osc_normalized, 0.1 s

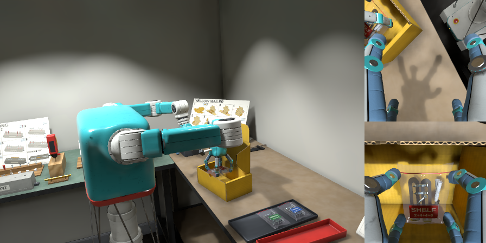R 453 -68 896, 0 0 -100, 59 80 -1, 84, tips 0 -51 123, 46 0 123, 0 47 123, -52 0 123. L 383 88 962, 5 -33 -94, -99 -17 1, 126, tips 0 73 123, 73 0 123, 0 -73 123, -73 0 123. Base. Camera -111 -1151 1461, 34 91 -26, 93 -37 -8

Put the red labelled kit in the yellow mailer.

[0.000, 0.012, -0.087, 0.000, 0.000, 0.000, -0.11, 0.000, 0.000, 0.000, 0.000, 0.000, 0.000, 0.000, 0.000, 0.000, 0.000, 0.000, 0.000, 0.000, 0.000, 0.000, 0.000, 0.000, 0.000, -1.00, 0.000, 0.000, 0.000, 0.000, 0.000, 0.000, 0.000, 0.000, 0.000, 0.000, 0.000, 0.000, 0.000, 0.000, 0.000]
